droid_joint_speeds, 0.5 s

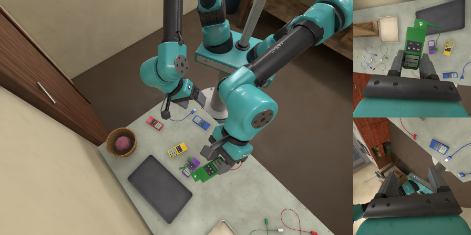R joints -16 37 87 24 65 -6, 604 -41 252, -20 62 -76, 15 -75 -65, 72. L joints -19 38 86 -46 37 10, 781 120 307, 54 -1 -84, -49 -82 -30, 39. Camera 913 73 805, -37 -23 -90, -48 88 -3

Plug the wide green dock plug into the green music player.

[0.02, 0.00, 0.29, -0.06, -0.39, -0.75, 0.24, 0.06, 0.47, -0.49, 0.24, 0.03, 0.09, 0.69]
